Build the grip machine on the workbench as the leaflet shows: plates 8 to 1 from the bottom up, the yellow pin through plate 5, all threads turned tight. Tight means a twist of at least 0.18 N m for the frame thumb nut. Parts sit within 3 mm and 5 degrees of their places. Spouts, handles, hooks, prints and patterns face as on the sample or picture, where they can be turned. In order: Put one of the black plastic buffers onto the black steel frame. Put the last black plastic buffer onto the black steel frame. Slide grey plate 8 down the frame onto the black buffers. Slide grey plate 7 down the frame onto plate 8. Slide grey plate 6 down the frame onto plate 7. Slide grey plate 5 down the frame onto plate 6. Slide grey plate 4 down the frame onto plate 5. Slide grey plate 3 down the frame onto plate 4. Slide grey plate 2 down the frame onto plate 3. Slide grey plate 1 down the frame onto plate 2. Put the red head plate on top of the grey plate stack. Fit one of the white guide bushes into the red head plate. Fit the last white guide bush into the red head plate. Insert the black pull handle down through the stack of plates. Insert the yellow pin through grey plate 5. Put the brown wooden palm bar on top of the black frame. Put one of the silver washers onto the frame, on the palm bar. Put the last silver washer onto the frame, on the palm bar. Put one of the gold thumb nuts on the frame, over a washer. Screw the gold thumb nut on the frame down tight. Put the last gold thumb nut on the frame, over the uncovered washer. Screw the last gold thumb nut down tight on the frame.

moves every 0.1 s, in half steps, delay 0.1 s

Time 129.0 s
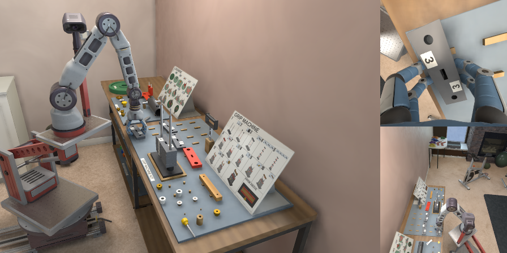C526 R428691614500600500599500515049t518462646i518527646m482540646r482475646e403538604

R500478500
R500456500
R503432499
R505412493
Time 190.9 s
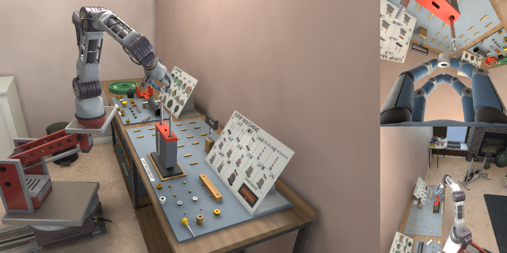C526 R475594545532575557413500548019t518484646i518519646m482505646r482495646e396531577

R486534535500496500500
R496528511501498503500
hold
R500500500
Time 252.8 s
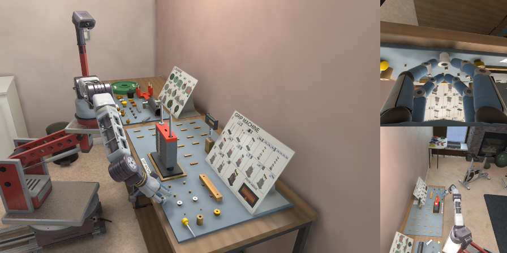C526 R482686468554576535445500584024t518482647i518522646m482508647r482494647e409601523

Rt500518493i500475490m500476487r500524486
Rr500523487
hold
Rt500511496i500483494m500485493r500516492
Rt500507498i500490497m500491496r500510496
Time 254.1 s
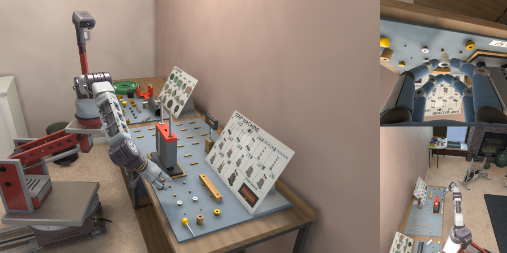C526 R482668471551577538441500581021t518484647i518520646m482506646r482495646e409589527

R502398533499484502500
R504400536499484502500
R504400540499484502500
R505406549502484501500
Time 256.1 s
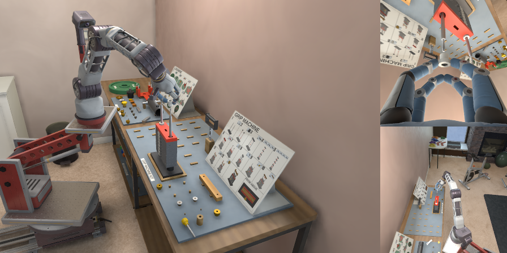C526 R485599521529576558411499545021t518484647i518520646m482506646r482495646e409548558

R501522503
R501534503
R500540500
R501546498
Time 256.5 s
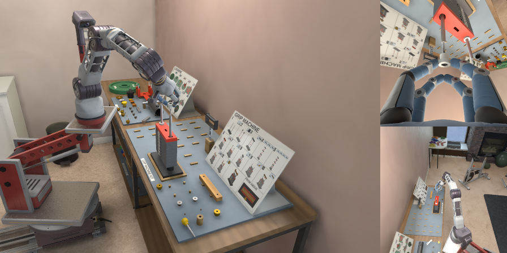C526 R485603521529576558411499545021t518484647i518520646m482506646r482495646e409548558

R500544500
R500544500
R500546500
R500558500
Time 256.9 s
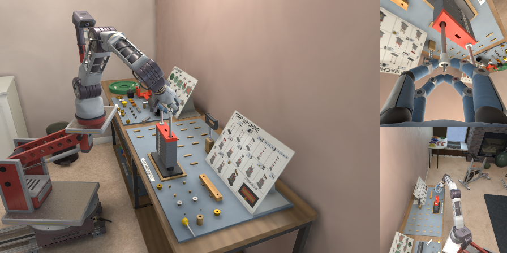C526 R485613521529576558411499545021t518484647i518520646m482506646r482495646e409549557

R500568500
R500570500498500499500
R500564500496500500500
R500554500493500502500
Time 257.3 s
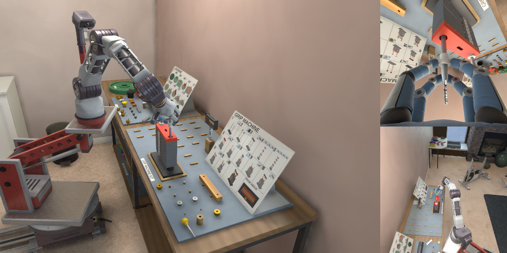C526 R485626521529576558411499545021t518484647i518520646m482506646r482495646e411552555

R500546500491500501500
R498532499
R500522500t500506498i500492498m500492497r500508497
R501512498t500502499i500497499m500497499r500503499
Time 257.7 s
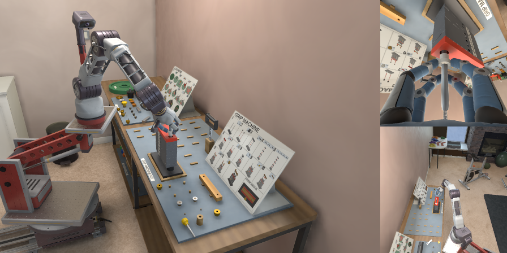C526 R485636521529579555411501545021t518484647i518520646m482506646r482495646e412553555

Rt500499500i500501500m500501500r500499500
hold
Rt500499500i500501500m500501500
R500500500t500499500m500501500r500499500
Rt500497500i500503500m500503500r500497500
Rt500493500i500506500m500508500r500491500
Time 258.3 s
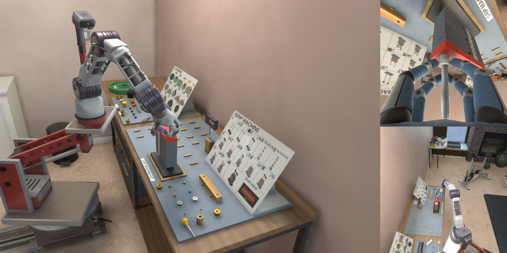C526 R485637521529579554411501545024t518482647i518522647m482508647r482493646e412553555

Ri500507500m500513500r500487500
Rt500497500i500504500m500512500r500487500
Ri500501500
Ri500498500
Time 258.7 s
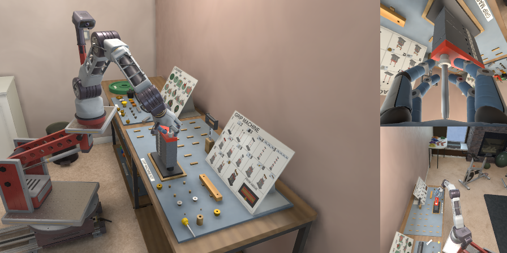C526 R485637521529579554411501545037t518476647i518528647m482519646r482482646e412553555

hold
Ri500497500r500499500
Ri500497500
Ri500497500
Ri500497500
hold
R499494502502500501500
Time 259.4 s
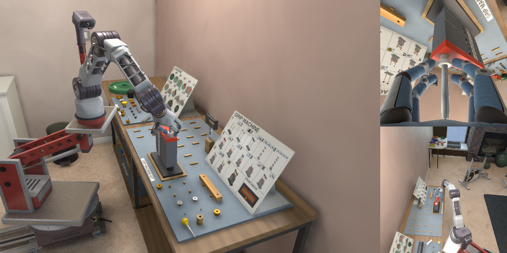C526 R485637521529579554411501545031t518476647i518524647m482522647r482477647e412553555

R499486502504500500500
R499482502507500498500
R499482502507500498500
hold
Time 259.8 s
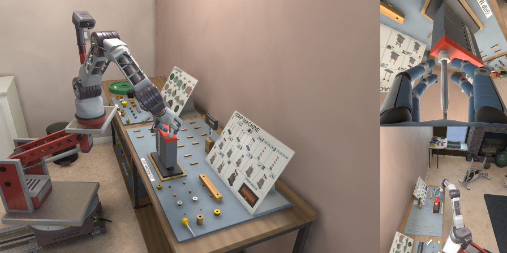C526 R485634521529577557411500545031t518476647i518523647m482522647r482477647e412553555

R499496502
hold
Rt501504500i500497500m500497500r500503500
Rt501505500i500495500m500495500r500505500
Rt500505500i500495500
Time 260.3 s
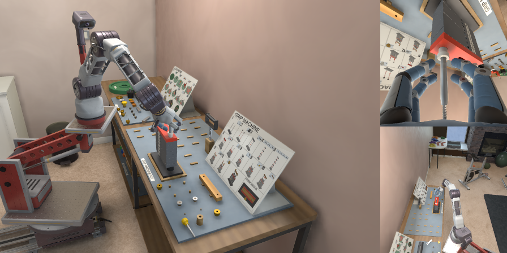C526 R485633522529576558411500545029t518477647i518522647m482522646r482478647e412553555

Rt500505500i500495500m500495500r500505500
Rt500503500i500498500m500498500r500502500
Rt500505498i500493498m500493498r500507498
Rt500501500i500499500m500499500r500501500
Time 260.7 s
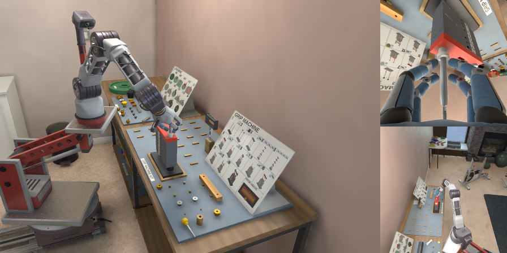C526 R485633522529576558411500545018t518484647i518517647m482517647r482483647e412553555

Rt500503499i500496499m500497499r500503499
Rt500507498i500491497m500491497r500509497
Rt500499500i500500501m500500501r500500501
Rt500503499i500495498m500495498r500505498
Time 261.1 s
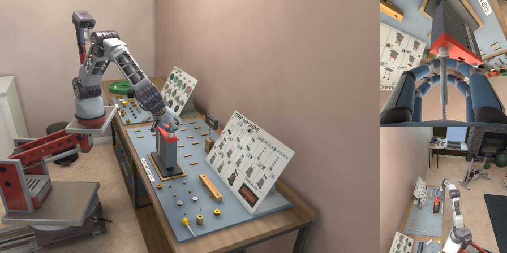C526 R485633522529576558411500545009t518488645i518512645m482510645r482490645e412553555

Rt500504498i500492497m500496498r500504498
Rt500504499i500494497m500496498r500504498
Ri500495498m500498500r500502500
Rt500502500i500496499m500500501r500500501
R500502500i500497499m500501501r500499501
R500508500t500501500i500498500m500503501r500497501
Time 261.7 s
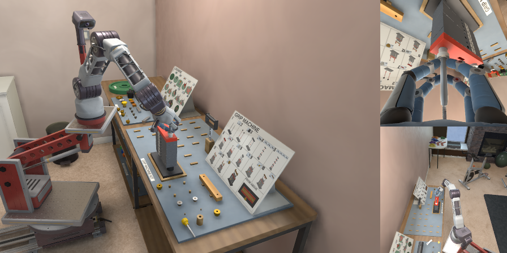C526 R485633522529576558411500545009t518488646i518512646m482508644r482492644e412553555

R500514500t499500500i500499500r500497501
R500518500t500499500m500504501r500496501
R500520500i500500501m500503501r500497501
R502524501i500501501
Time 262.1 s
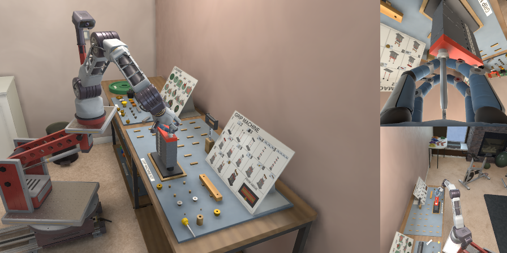C526 R485634522529576558411500545010t518487646i518512645m482510645r482490645e412553554

R503526499t500502499i500501501
R503530499i500498500m500498499r500502499
R501532498t500503499i500496500m500496499r500504499
R502532501t500504499i500494500m500494498r500506498
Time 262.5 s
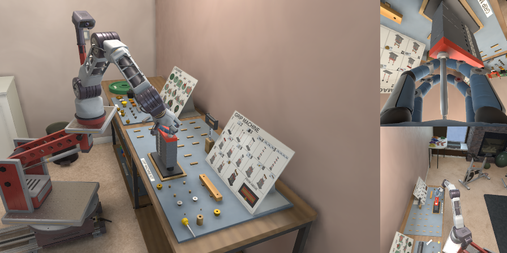C526 R485637522529576558411499545010t518487646i518512644m482511645r482488645e413554554

R502530501t500505498i500493499m500494498r500506498
R502532501m500496499
R503536499t500504499i500495500m500499500r500501500
R502536501t501503499m500501500r500499500
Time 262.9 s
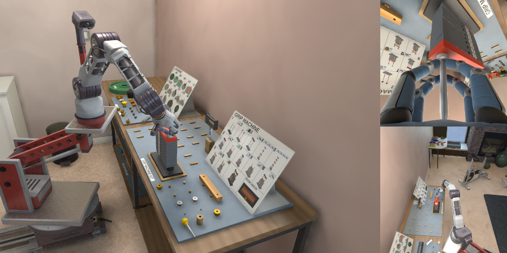C526 R485638522529576558411499545008t518487645i518511642m482507644r482493644e413554554

R502538501i500497502
hold
R503538499t500504499i500496502m500498499r500502499
Rt500506499i500493501m500496499r500504499
Rt500506498m500495498r500505498
R503540499503500499500
Rt501505498i500493501m500498499r500502499
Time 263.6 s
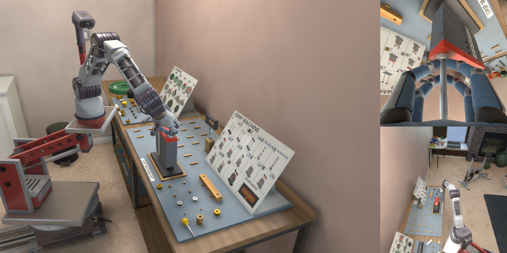C526 R485638522529577557411500546008t518488645i518511642m482507644r482493644e413554554

Rt501504499i500495502m500499500r500501500
R502530501t500502500i500497501
R503516499t499500500i500499500m500499500r500501500
R500496496503498499500t500499500i500501500m500500499r500500499
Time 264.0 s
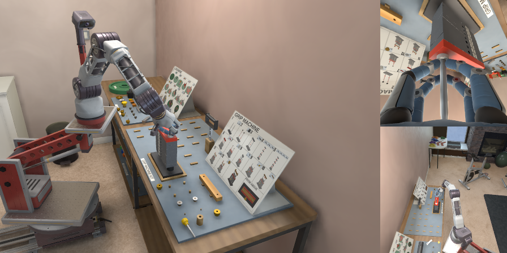C526 R485638522529576558411499546008t518487645i518511642m482507644r482493644e413554554

R496474488m500501500r500499500
R488446474t500498500i500501500
R480428458t500497500i500503500m500503500r500497500
R479416454496498500500t500496501i500507503m500509502r500492502
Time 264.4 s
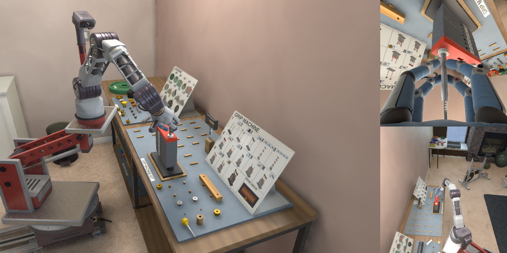C526 R483630518529576559411499545011t518486645i518512642m482509644r482492644e411554553

R488404463483492504500t501493501i500511503m500511500r500488501
R505402491469486509500t501492501i500513504m500513501r500487502
R527408523456480513500t501493501m500510501r500490501
R539416545449478515500t500496500i500505501m500505500
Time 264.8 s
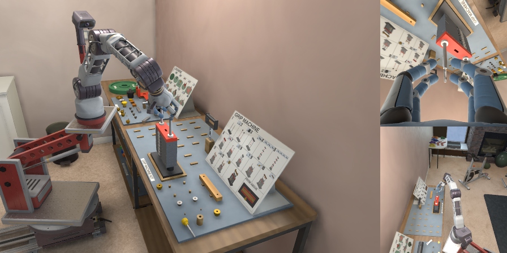C526 R482611513522585548408502539030t518478647i518524646m482522646r482479646e410551555

R545422551446476513500i500501500m500501500
R549438557447474514500i500499500
R558462567452470514500
R563498571465470508500
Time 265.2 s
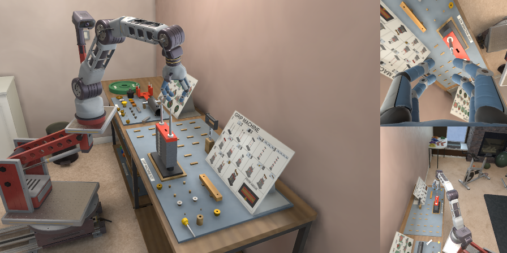C526 R491597523506599515402503521035t518475646i518526646m482525646r482475647e414543571

R561534570480472501500i500499500
R558558567492474493500
R557564569499474487500
R556562566501474481500
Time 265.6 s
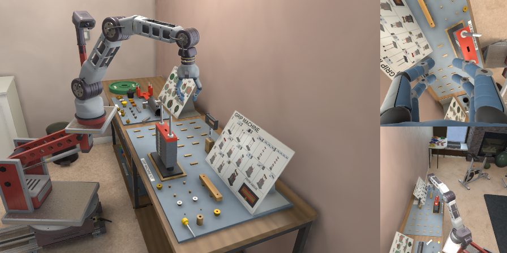C526 R504604537506600502400506500034t518475646i518525646m482525646r482475647e419541582

R557564564503474480500
R556562566504474478500
R557564564505474476500
R555562564503476475500
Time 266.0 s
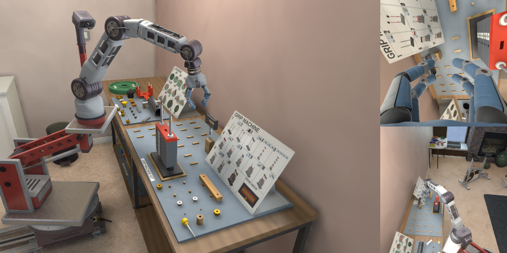C526 R517618551519598507404520481034t518475646i518525646m482525646r482475647e421540587

R554560561505476476500
R548552555503478480500
R536542541504484484500
R522524526502490490500
